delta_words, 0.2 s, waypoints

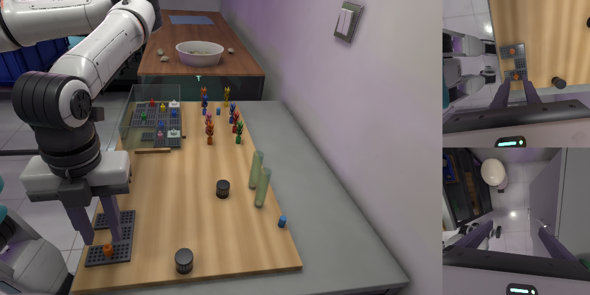R -98 254 -207, 0 100 0, -8 0 -100, 128. L -184 402 273, 0 100 1, 98 0 18, 34. Base. Camera 486, 4 59 80, 100 -6 0

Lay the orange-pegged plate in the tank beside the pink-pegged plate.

R right 0 L down 7 near 1 tipnear 1 B500500500
